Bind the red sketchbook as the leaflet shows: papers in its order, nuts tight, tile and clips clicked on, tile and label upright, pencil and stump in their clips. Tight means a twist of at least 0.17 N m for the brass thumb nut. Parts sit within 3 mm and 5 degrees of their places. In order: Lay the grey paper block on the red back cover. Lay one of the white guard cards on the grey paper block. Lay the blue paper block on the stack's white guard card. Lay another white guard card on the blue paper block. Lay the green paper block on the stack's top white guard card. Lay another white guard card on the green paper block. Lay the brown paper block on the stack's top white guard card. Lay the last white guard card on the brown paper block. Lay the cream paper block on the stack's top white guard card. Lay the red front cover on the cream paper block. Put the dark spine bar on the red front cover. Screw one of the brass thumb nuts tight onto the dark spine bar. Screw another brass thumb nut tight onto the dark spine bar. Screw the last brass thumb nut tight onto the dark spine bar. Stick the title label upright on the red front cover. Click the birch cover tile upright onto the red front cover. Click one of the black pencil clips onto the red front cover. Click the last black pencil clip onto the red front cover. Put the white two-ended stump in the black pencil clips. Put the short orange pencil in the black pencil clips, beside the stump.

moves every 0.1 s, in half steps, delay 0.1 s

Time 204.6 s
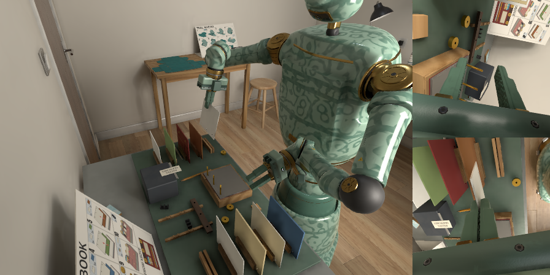C533 R497617487477597491588525541001e508589560 L530647407417540462463408483040e588608358

R466510392479500543500 L472456466524502454540
R475528401478500545500 L484462483526502455500
R489538412477500547500 L494466495528502456500
R511546427479500548500 L503472508530504457500
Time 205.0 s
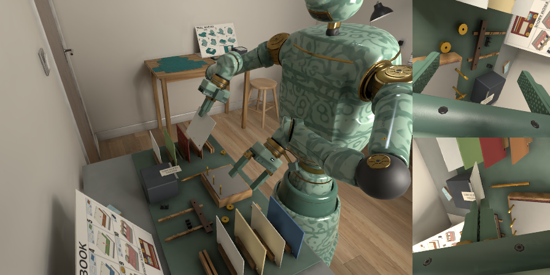C533 R491618462445580476572560534001e509609538 L523637400439575475432434468110e586582347

R530554439479500548500 L508474515531504455500
R548560452479500548500e540550495 L512474517531504455500
R560566463478498545500e536540495 L512476517530504457500
R570570465478498545500e537542487 L512476517528504460500
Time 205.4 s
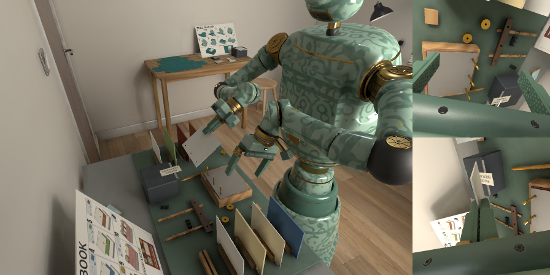C533 R496628450424556467550583524001e517619534 L524632402463593494416464460110e586575346

R571570468480498546500e543544476 L510476516526504464500
R569564471482498542500e544540468 L509482513520502472500
R563558475484498537500e543536465 L506486510514502480500
R547542481487498527500 L505494504507500490500
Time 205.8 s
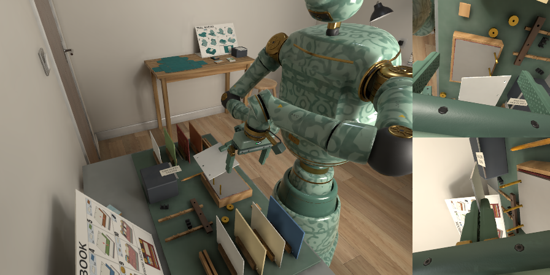C533 R511643443411522460519598510001e525628529 L526627405488598513409494458110e584571347

R533526487491498518500
R516514494496500509500
hold
hold
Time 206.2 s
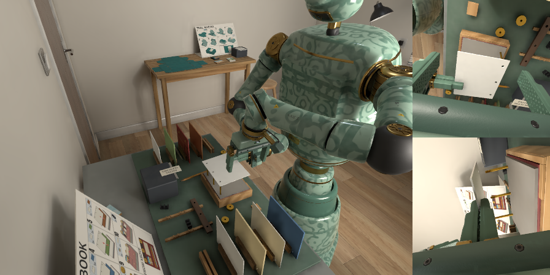C533 R519649440409504458504600503001e532633524 L526626406492598516409500458110e584570348

hold
hold
hold
R499500502
hold
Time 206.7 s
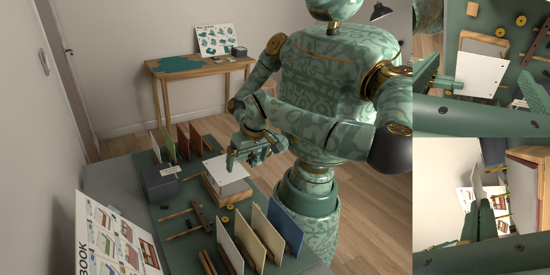C533 R519649440409505458504600503001e532633524 L527626406492598516409500458110e584570348

L500498500
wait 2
R504508497 L511502487498500499460
R506516496499500502500 L524506469496500498460
R506514496 L538510449493500497460
